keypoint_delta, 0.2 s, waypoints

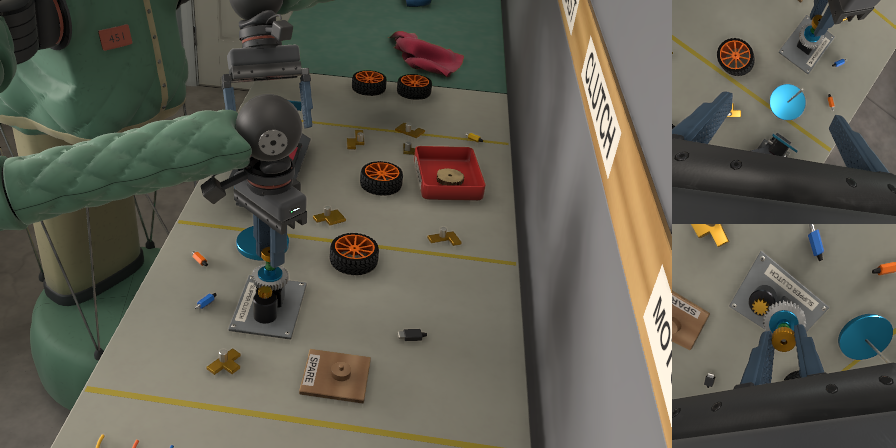R -66 707 919, 0 100 0, -67 0 75, 24. L -78 602 1122, 15 83 -53, -96 0 -27, 110. Camera 1646, 3 58 82, 100 -4 0

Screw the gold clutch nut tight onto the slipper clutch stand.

R500500500493500506507500493 L501500501498500499499500498
